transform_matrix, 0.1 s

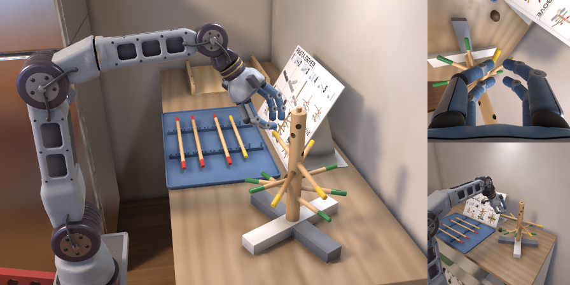R 822 -3 244, 57 -13 -81, 73 53 43, 13, tips 18 -14 146, 18 15 146, -18 15 147, -18 -15 147. Camera 568 -958 722, 10 87 -48, 99 -13 -4
matrix: -0.375 0.732 0.569 0.822 0.838 0.530 -0.130 -0.003 -0.396 0.428 -0.812 0.244; gripper: 0.013; thumb: 0.018 -0.014 0.146; index: 0.018 0.015 0.146; middle: -0.018 0.015 0.147; ring: -0.018 -0.015 0.147

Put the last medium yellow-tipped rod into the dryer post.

matrix: -0.644 0.523 0.558 0.821 0.633 0.774 0.004 0.039 -0.430 0.355 -0.830 0.240; index: 0.018 0.014 0.146; middle: -0.018 0.014 0.146; ring: -0.018 -0.014 0.146
